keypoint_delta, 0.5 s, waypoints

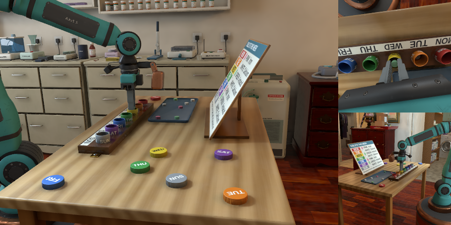R -144 275 1119, 0 100 0, 7 0 100, 17. Camera 1091, -1 26 96, 100 3 0

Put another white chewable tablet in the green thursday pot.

R500500500499500485501500515
